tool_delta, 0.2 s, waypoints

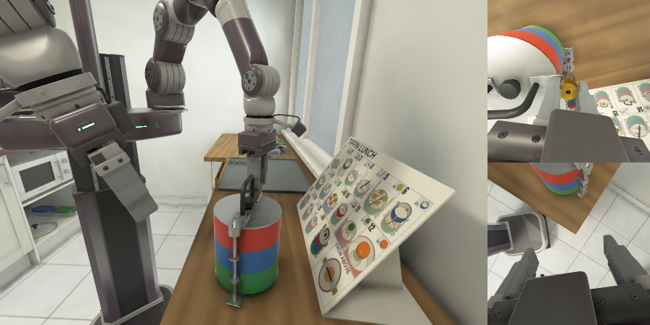R -154 132 274, 28 93 24, 64 0 -77, 94. L 35 198 483, 0 100 0, 51 0 86, 24. Base. Camera 1250, 0 30 95, 100 -1 0

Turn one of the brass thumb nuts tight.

R500500500500500500500 L500500500500500500515 B500500500
